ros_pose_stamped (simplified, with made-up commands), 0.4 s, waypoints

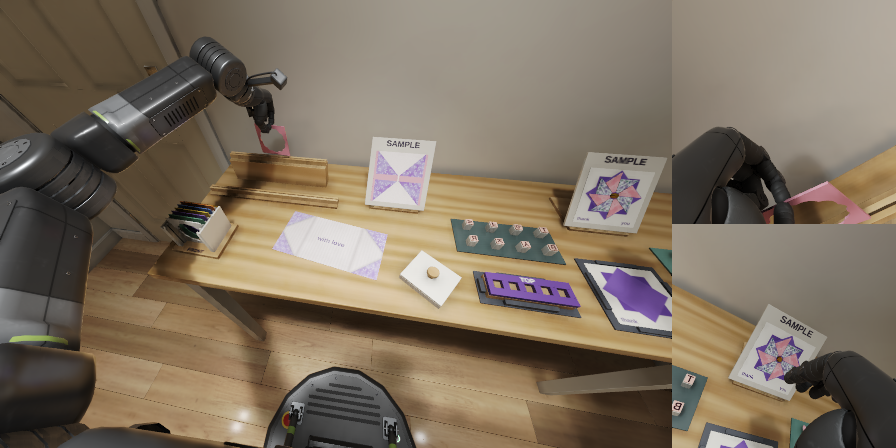R 423 -532 266, 0 0 -100, 95 -30 0, 96, tips 15 -12 123, 21 106 124, 4 106 125, -13 107 122, -28 104 102. L 709 273 177, 11 1 -99, -99 -5 -11, 0, tips 17 -38 105, 20 -50 107, 7 -43 71, -10 -40 64, -21 -39 57. Base. Camera 136 9 491, 63 9 -77, 13 -99 -2
right_pose: {position: {x: 0.4231, y: -0.5321, z: 0.2663}, orientation: {x: -0.805, y: -0.593, z: -0.001, w: 0.001}}
right_gripper: {position: 0.0960}
right_thumb: {thumb_x: 0.0150, thumb_y: -0.0121, thumb_z: 0.1231}
right_index: {index_x: 0.0211, index_y: 0.1056, index_z: 0.1242}
right_middle: {middle_x: 0.0040, middle_y: 0.1063, middle_z: 0.1253}
right_ring: {ring_x: -0.0125, ring_y: 0.1067, ring_z: 0.1216}
right_little: {little_x: -0.0281, little_y: 0.1044, little_z: 0.1022}
left_pose: {position: {x: 0.7090, y: 0.2732, z: 0.1766}, orientation: {x: -0.722, y: 0.689, z: -0.038, w: 0.041}}
left_gripper: {position: 0.0000}
left_thumb: {thumb_x: 0.0172, thumb_y: -0.0383, thumb_z: 0.1053}
left_index: {index_x: 0.0197, index_y: -0.0497, index_z: 0.1068}
left_middle: {middle_x: 0.0066, middle_y: -0.0432, middle_z: 0.0714}
left_ring: {ring_x: -0.0098, ring_y: -0.0399, ring_z: 0.0635}
left_little: {little_x: -0.0209, little_y: -0.0390, little_z: 0.0574}
base: {forward: 0.0000, left: 0.0000, turn_left: 0.000}

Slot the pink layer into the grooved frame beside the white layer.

right_pose: {position: {x: 0.4230, y: -0.5317, z: 0.2664}, orientation: {x: -0.805, y: -0.593, z: -0.001, w: 0.000}}
right_thumb: {thumb_x: 0.0149, thumb_y: -0.0120, thumb_z: 0.1231}
left_pose: {position: {x: 0.6343, y: 0.2849, z: 0.1956}, orientation: {x: -0.726, y: 0.686, z: -0.038, w: 0.041}}
left_thumb: {thumb_x: 0.0184, thumb_y: -0.0489, thumb_z: 0.1005}
left_index: {index_x: 0.0214, index_y: -0.0402, index_z: 0.1011}
left_middle: {middle_x: 0.0066, middle_y: -0.0432, middle_z: 0.0666}
left_ring: {ring_x: -0.0097, ring_y: -0.0398, ring_z: 0.0588}
left_little: {little_x: -0.0199, little_y: -0.0390, little_z: 0.0544}
base: {forward: 0.0007, left: 0.0007, turn_left: 0.000}
